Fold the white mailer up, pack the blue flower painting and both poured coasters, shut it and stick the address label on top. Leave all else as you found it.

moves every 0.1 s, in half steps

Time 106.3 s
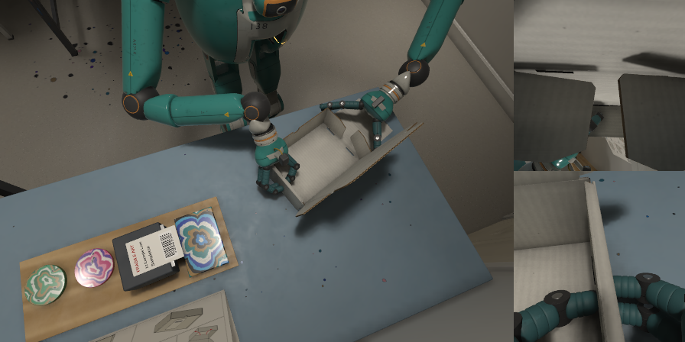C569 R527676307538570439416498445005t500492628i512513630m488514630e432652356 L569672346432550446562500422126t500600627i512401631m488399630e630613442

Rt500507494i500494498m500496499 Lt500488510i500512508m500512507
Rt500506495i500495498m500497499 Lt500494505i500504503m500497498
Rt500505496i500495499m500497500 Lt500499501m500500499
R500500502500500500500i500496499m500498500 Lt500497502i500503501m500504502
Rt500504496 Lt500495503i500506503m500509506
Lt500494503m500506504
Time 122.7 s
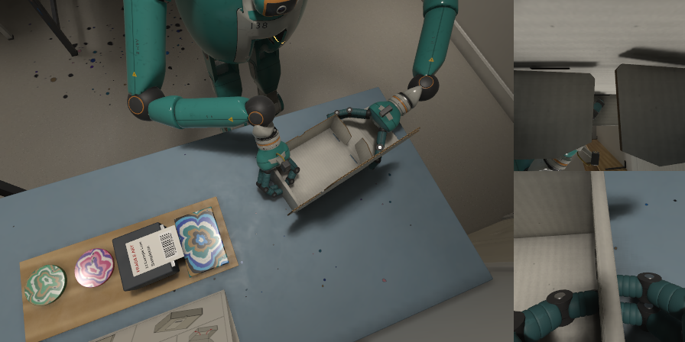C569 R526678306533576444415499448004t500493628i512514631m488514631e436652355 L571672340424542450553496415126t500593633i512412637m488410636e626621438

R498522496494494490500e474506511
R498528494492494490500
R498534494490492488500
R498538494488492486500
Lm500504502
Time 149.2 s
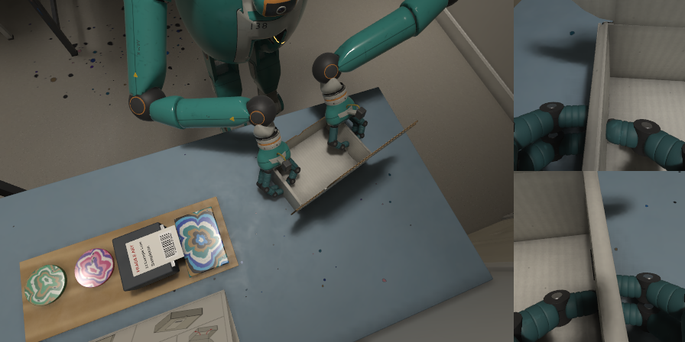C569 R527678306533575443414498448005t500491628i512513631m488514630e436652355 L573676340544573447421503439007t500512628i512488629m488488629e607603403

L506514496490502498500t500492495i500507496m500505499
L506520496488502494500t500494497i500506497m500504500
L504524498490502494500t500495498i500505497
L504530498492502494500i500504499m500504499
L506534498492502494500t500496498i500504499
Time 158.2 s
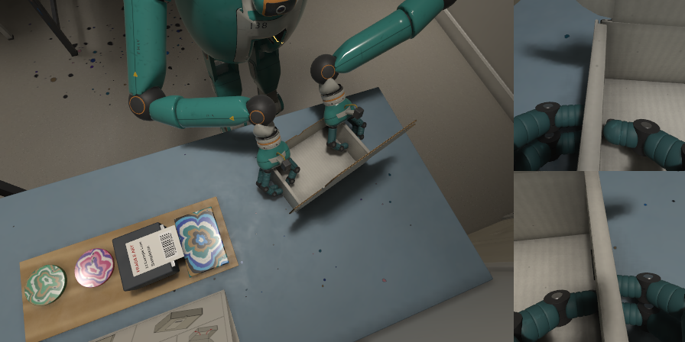C569 R526678306532576443414498449005t500491628i512513631m488514631e436652355 L573678339543568441420500440010t500512628i512485630m488485630e608605404

L506520500494502494500t500498499i500504499m500505499
L504512500496500496500t500496498i500506498m500506498
L504506500500500496500
L502500498500500498500m500506498
L500498498502500500500t500497499
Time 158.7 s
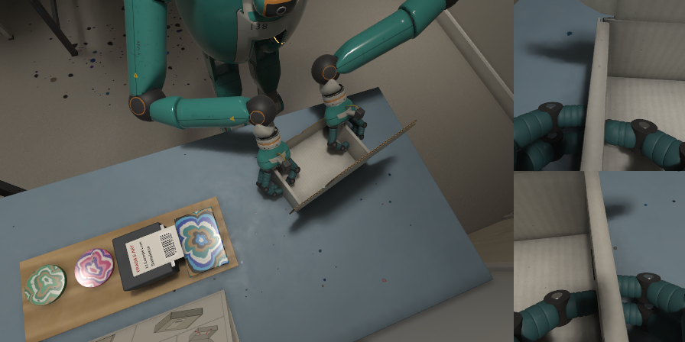C569 R526678306532576443414498449005t500491628i512513631m488514631e436653355 L573678339544571444420502440006t500510627i512487630m488487630e608604403

R500502500502502498500 L500498494t500498499m500504498
R498504500502504498500 L502502490500504500500i500503499m500503498
R496504500500506500500 L502504486500510500500
R494504500500508500500 L505504480500512500500
R494504500500510500500t500505497i500495498 L505504478500512500500
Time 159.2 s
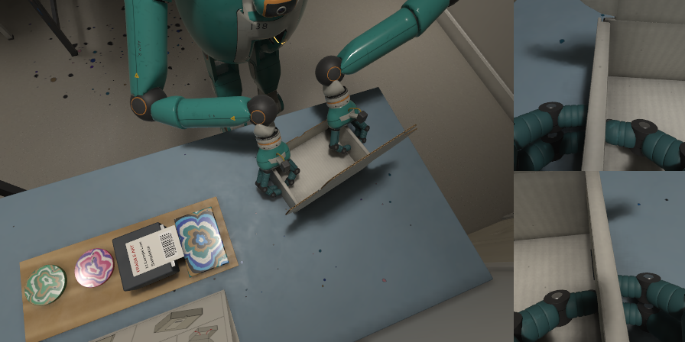C569 R525678306530576442412498453005t500491628i512513631m488514631e437653355 L574677336541571443417502444006t500510628i512488630m488487630e608603404

R492504500500512500500e504500500 L503504478500510500500
R494504500500508500500 L502504482500508502500
R496504500500506500500 L500504488500506502500
R498504500 L500504496500504500500
hold
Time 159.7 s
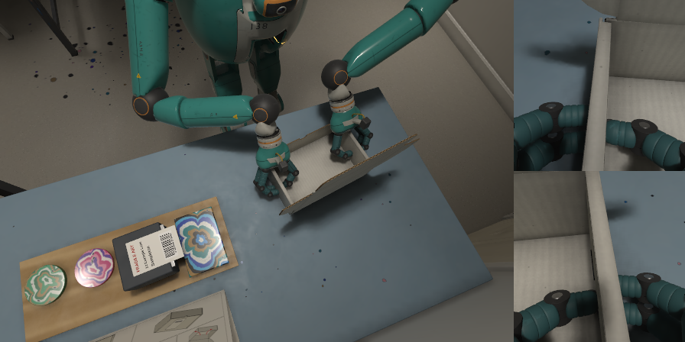C569 R524678305525576439409498460005t500491628i512513631m488514631e438653355 L575677332537571440414502450006t500510628i512488630m488487630e609602404

hold
hold
L498504500
L498506502
L498508502
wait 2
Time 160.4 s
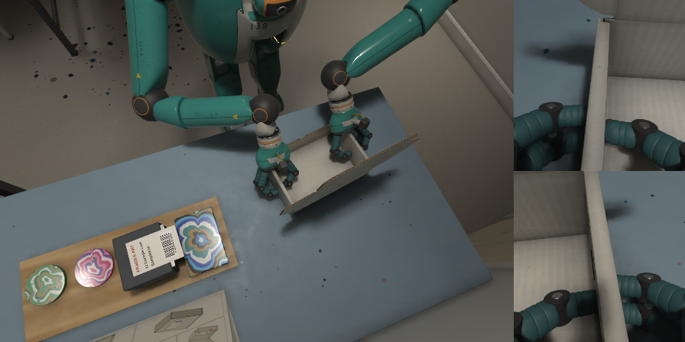C569 R524678305525576439409498460005t500491628i512513631m488514631e438653355 L575678332537571440414502450006t500510628i512488630m488488630e609602404

L500502500
Rt500504497i500495498m500496497 Lt500498499m500503499
Rt500502499i500498499m500498499 Lt500499500i500501500m500501500
Rt500499500i500501500m500501500 Lt500501500i500499500m500499500
Rt500498500i500502500m500502500 Lt500502500i500498500m500498500
Rt500496500i500503500m500503500 Lt500504500i500497500m500497500
Rt500495500i500504500m500504500 Lt500505501i500496500m500496500
Rt500490501i500507500m500506500 Lt500507501i500495500m500495500
Ri500504499m500504500 Lt500506501
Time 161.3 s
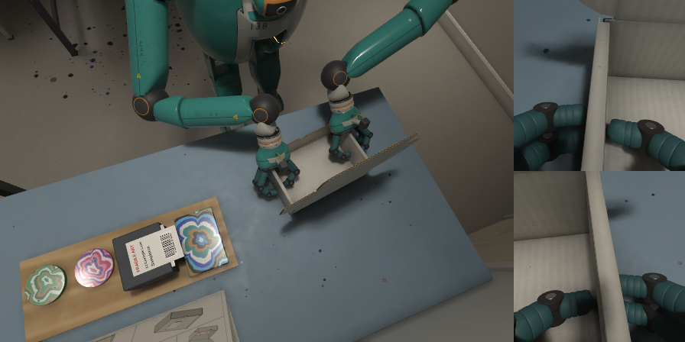C569 R524678305525576440409498459014t500487628i512517631m488518631e438653355 L575678332536571440414502450014t500515628i512484630m488484631e609602404

Ri500502499m500501500 Lt500505501i500497500m500497500
hold
hold
Rt500499500
R500500500502500500500 L500500500502500502500
R500484500510498504500 L500486502512500506500
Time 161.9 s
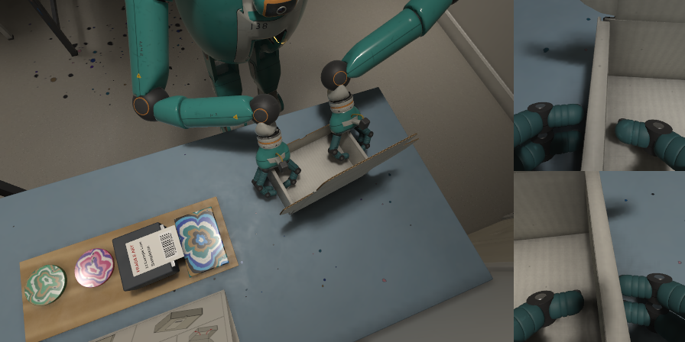C569 R524678306525576440409498460024t500479629i512520631m488521631e438653355 L574678332536572441414502450024t500521630i512480630m488480631e609602404

R498466498522496509500 L500468502522502513500
R498454498528496511500 L500456502530502519500e510442504
R500454500530496513500 L500458502532502519500
R500454500530496513500 L500458502530502519500
R500456500530498513500 L498460504532502519500
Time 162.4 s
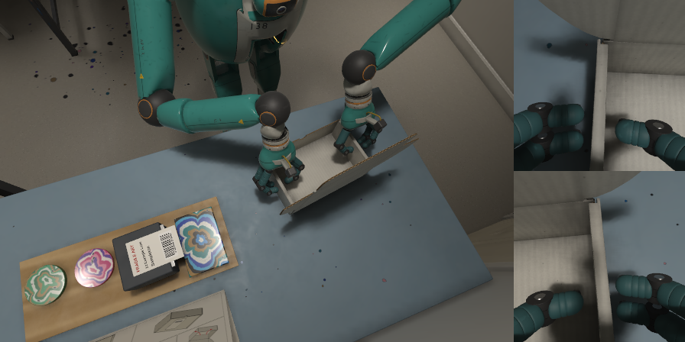C569 R523667306518590461410499456024t500479629i512520631m488520631e446645347 L574668333523589460412501452024t500521630i512480630m488480631e611590405

R500454500528498513500e533448461 L500458502532502519500
R502456502528496513500e527438457 L496462500530502519500
R520474515526498519500e541438463 L474480493532500513500
R539500529519502523500e559446474 L450500485530498507500
R533506523512502514500e542466487 L458506487520498501500
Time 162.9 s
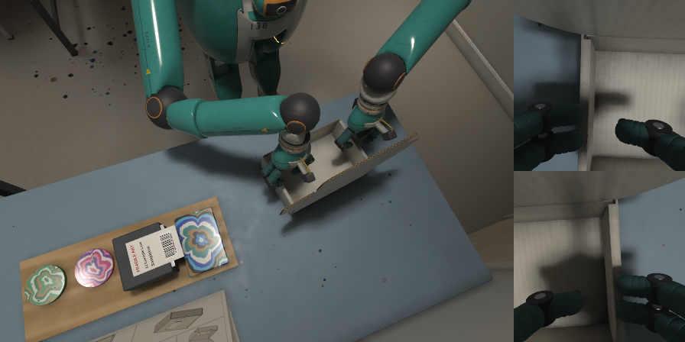C569 R527660310504599483411495454024t500479629i512520631m488520631e457630337 L569661332511599487412503453024t500521630i512480630m488480631e604586399

hold
R502500502500500500500 L498500500
hold
hold
hold
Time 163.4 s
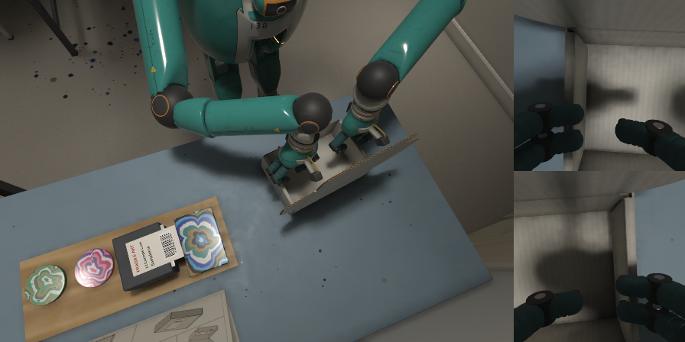C569 R529660311501599485411494454024t500479629i512520631m488520631e460629337 L567662332512599490412506453024t500521630i512480630m488480631e601587397

R500498498 L500498500
hold
R500498498 L500498498
hold
hold
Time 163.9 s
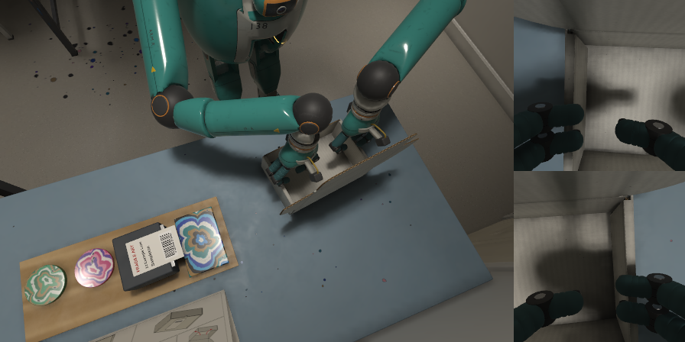C569 R529660311502599485411494454024t500479629i512520631m488520631e460629337 L567661332512599490412506453024t500521630i512480630m488480631e601587397

hold
R500516500e492496498 L500516500
R500532500e486496496 L500532500
R498534500e490502498 L500536500
R498528500e494508502 L502528500
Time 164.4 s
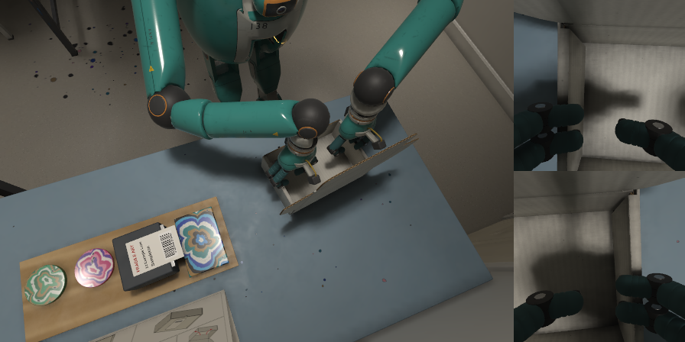C569 R529664311501599485411494454024t500479629i512520631m488520630e458628336 L567666332511599490412505453024t500521630i512480630m488480631e601589397

R500526500 L502520500
R500530500 L502524500
L502524500m500497503
Ri500500501m500502505 Lm500497505
Rm500502506 Lm500496506
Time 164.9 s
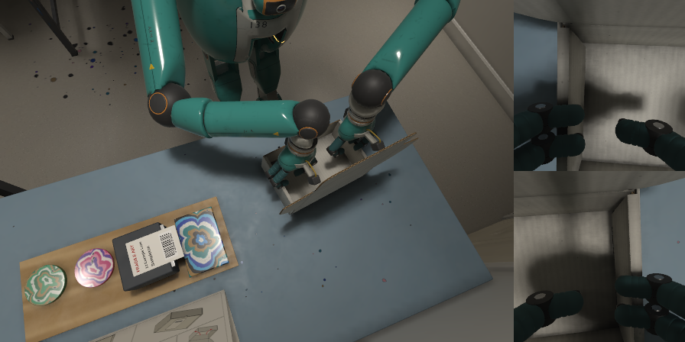C569 R529665310500599484411493454023t500479629i512520630m488519627e458628337 L567667332513599490412506453023t500521630i512481630m488482626e600590396

Rm500503507 Li500499501m500496507
Lm500495508
Rm500503508 Li500499502m500495509
R500520500i500501502m500504509
R502498502e492496496 L502516502m500494509
R502472502e490470484 L502512502m500494510
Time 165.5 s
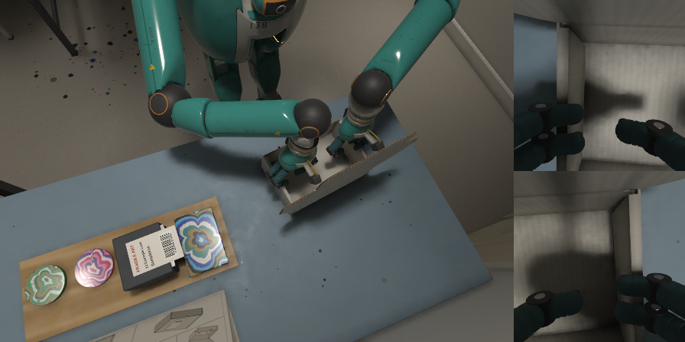C569 R529665311500599485412493454024t500479629i512521631m488520631e459627336 L567667332513599491412507453023t500521630i512480631m488482628e600590396

R494452500502498496500i500500499m500504505e479448475 L502512502m500493509
R480440497500492496500i500499499m500500499e465432475 Li500500499
R448456499502478500500m500498496e431430478 Lm500493506
R416478498504464502500m500497495e402444487 L504514502
R400492495506460504500e394466499 L502496500
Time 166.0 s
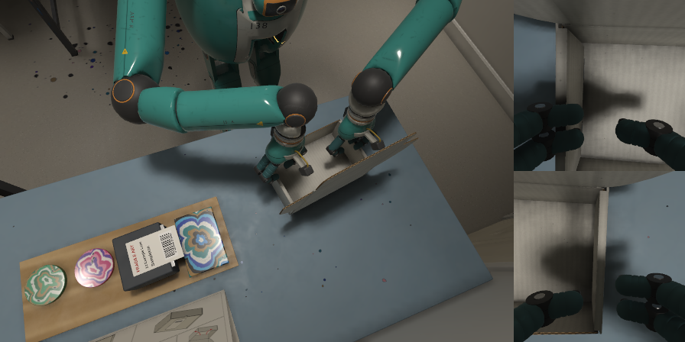C569 R518654311502599486420493441024t500479629i512520631m488521632e444612330 L566666332512599490412506453024t500521630i512480631m488480633e600589396

R402492489506458504500 L500476500m500494504
R412492480506456504500 L500454500m500497500
R421494468506454504500 L502440506498504502500m500503496
R435500458506452504500 L513442526498528500500m500505495
R445504451506452504500 L527446547496554500500m500504495
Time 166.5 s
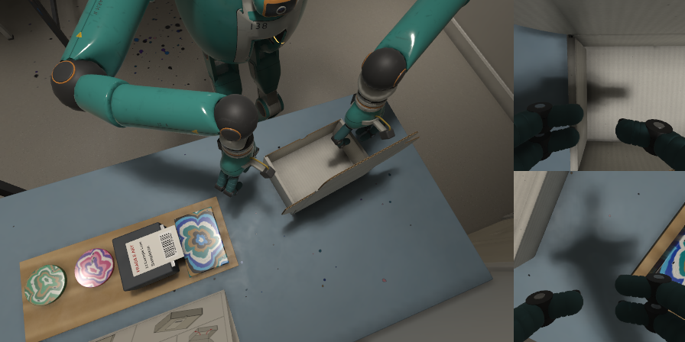C569 R497652306504599490447494415024t500479629i512520631m488520631e423606333 L567655333511599489410505456026t500521630i512480631m488477634e604582400

R453502443506450504500 L536446559496568498500
R456502437506450504500 L538448565496572498500
R458504437504452504500 L536454565496570498500
R456506437504452504500 L538458565496570498500
R456504437504450504500 L540460567496570498500e550478591
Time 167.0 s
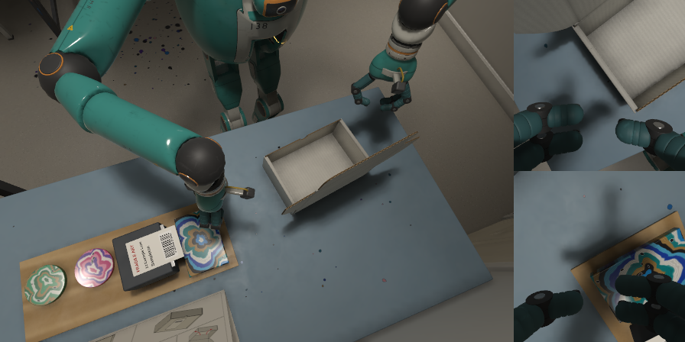C569 R483652288503600496494496400024t500479629i512520631m488520631e421603333 L577639350502597477403507523024t500521630i512480631m488480630e622574422

R458504437504450504500 L544462567496570498500e544480597
R458504437504450504500 L544462569496572498500
R462504441504454504500 L544464569496572498500
R477504465502472504500 L542464567496570498500
R490502488500490502500 L540464563496566498500
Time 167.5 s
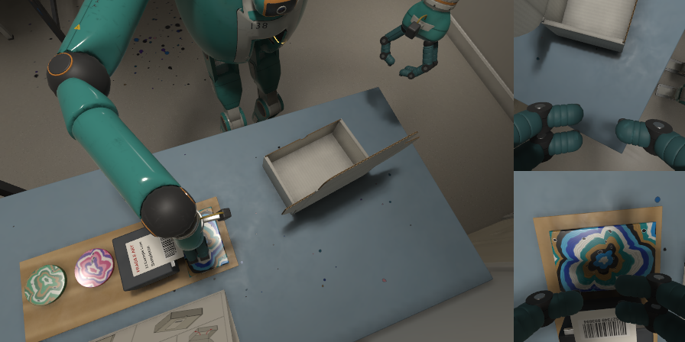C569 R473652273500600500533500406024t500479629i512520631m488520631e427601331 L589628369489596475438513577024t500521630i512480631m488480630e632571449

L525480539498542498500
L508494512
L500502500502504500500
L500502498
hold
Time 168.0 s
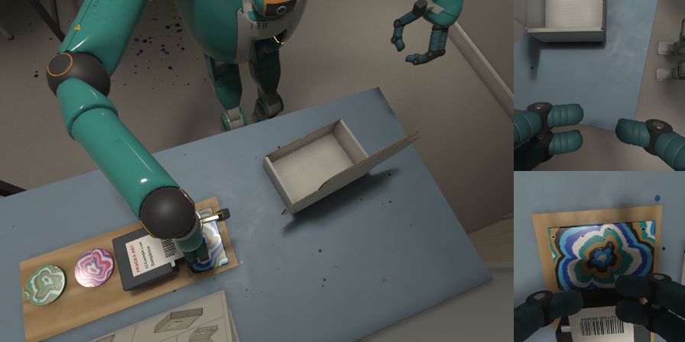C569 R473653272500600499534500406024t500479629i512520631m488520631e426601331 L592625374485596477454514588024t500521630i512480631m488480630e633570455

hold
hold
hold
R502502500
R502502502
hold
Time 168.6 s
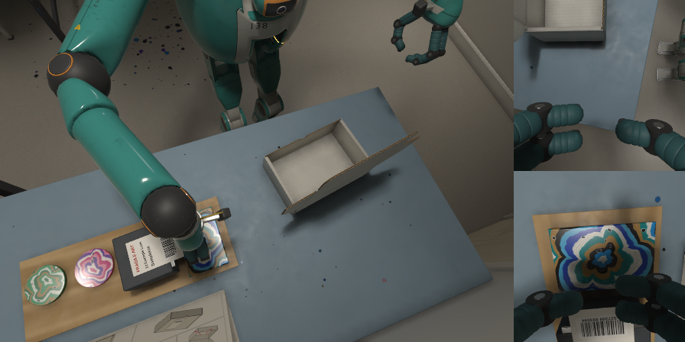C569 R473653273500600499534500406024t500479629i512520631m488520631e427601331 L592625374485596477454514588024t500521630i512480631m488480630e633570455

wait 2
Rt500497503i500503502m500504502
Rt500478511i500522511m500522511
Rt500449510i500553511m500553511
Rt500433498i500572498m500572498
Rt500441488i500562487m500562487
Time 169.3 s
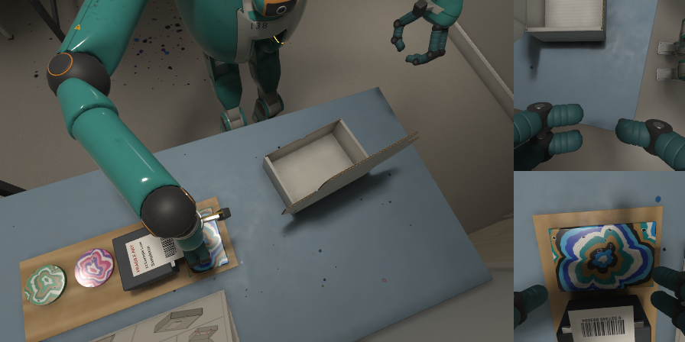C569 R473653273500600499534500406113t500435641i512566644m488565644e426601331 L592625374485596477454514588024t500521630i512480631m488480630e633570455

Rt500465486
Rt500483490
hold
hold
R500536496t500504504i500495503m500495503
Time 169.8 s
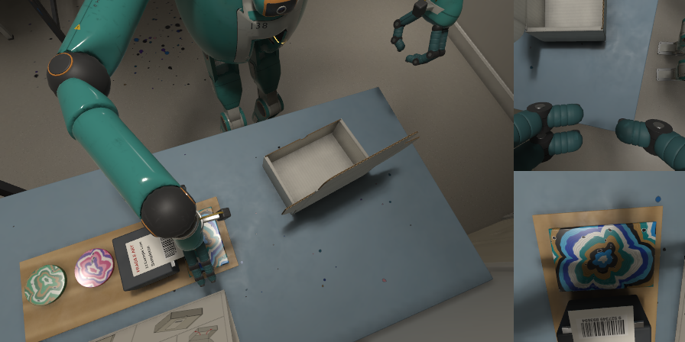C569 R473653273500600499534500406126t500398626i512602629m488602629e426601331 L592625374485596477454514588024t500521630i512480631m488480630e633570455

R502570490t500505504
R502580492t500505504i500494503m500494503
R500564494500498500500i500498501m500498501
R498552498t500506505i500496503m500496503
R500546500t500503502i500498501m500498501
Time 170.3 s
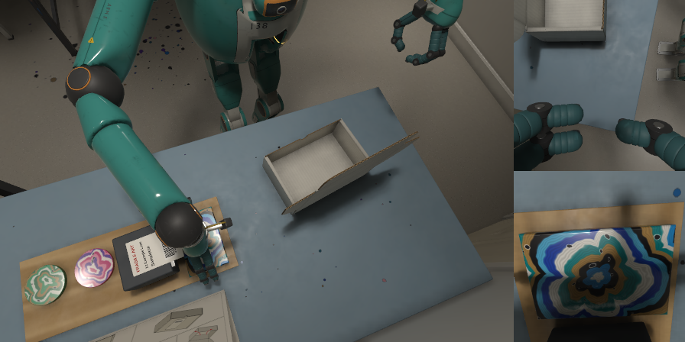C569 R474670271500600500535500406126t500404631i512595633m488595633e430609332 L592625374485596477454514588024t500521630i512480631m488480630e633570455

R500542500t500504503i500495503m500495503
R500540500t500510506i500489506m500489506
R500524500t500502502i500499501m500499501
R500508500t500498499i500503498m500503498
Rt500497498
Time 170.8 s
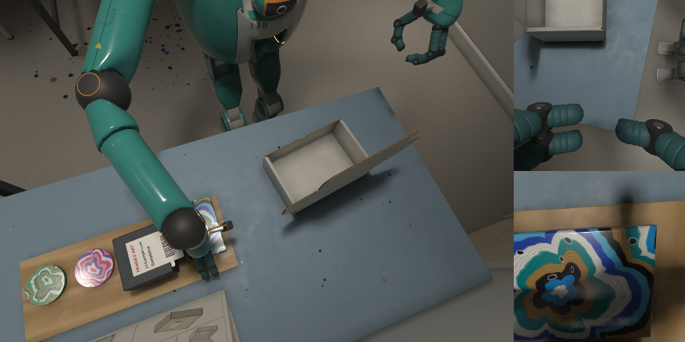C569 R474677271500600500535501406126t500408634i512588637m488588637e431612332 L592625374485596477454514588024t500521630i512480631m488480630e633570455

hold
hold
R500468500e484480498
R500434500e480464495
R500416498t500501501
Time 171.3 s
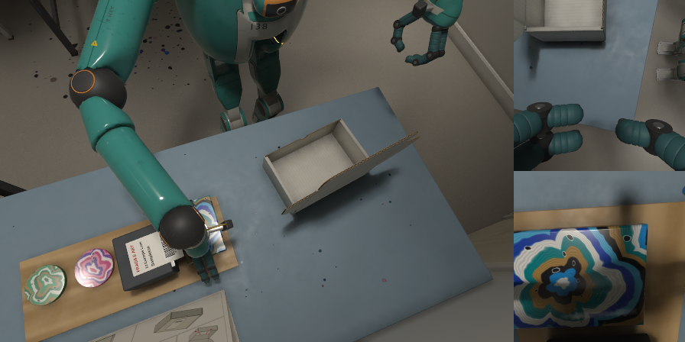C569 R474673271500600500535500406126t500405632i512593634m488593634e430609332 L592626374485596477454514588024t500521630i512480631m488480630e633571455

R500422500
R500452500
hold
hold
hold
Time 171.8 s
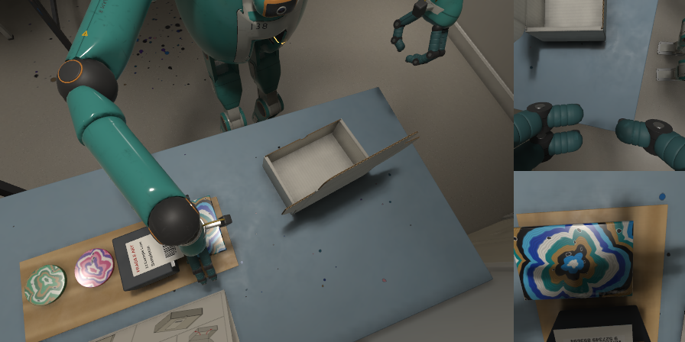C569 R474660271500600500535500406126t500406633i512593634m488593634e428604331 L592625374485596477454514588024t500521630i512480631m488480630e633570455

R493508530
R489520554
R487534542500502500500
R496542516
R500546502500500500500
